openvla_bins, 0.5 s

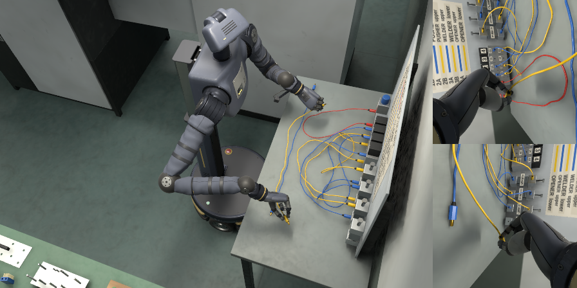R 280 295 1699, 38 91 18, 90 -40 16, 2, tips 16 35 124, 16 59 126, 7 45 64, -11 43 57, -22 42 51. L 485 -179 1955, 74 12 67, -37 -74 55, 1, tips 16 -36 124, 16 -59 126, 6 -45 63, -10 -43 56, -22 -41 51. Base. Camera 1689, -11 -56 -82

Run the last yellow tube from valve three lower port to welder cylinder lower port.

171 133 119 122 96 80 0 128 131 127 129 124 127 128 128 128 127 128 127 128 128 128 153 177 95 135 162 178 0 128 128 128 128 128 128 128 128 128 128 128 128 128 128 128 128 128 128
